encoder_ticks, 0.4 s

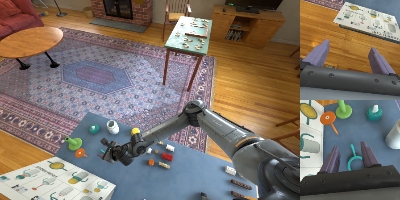R joints 54 28 -95 100 -7 -49 -98, 519 35 104, 66 39 -65, 50 -87 -1, 50. L joints 146 -13 130 91 66 46 -37, 523 377 514, 14 -3 -99, -83 -55 -10, 94. Torso joints 535. Head -40 54. Camera 216 -47 819, 45 -38 -81, -64 -77 0
2668,2366,967,3190,1969,1494,933,50,3712,1906,3523,3082,2794,2569,1623,94,535,1592,2659

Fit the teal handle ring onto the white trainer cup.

2665,2365,958,3182,1986,1500,926,42,3712,1906,3523,3082,2794,2569,1623,94,535,1592,2659
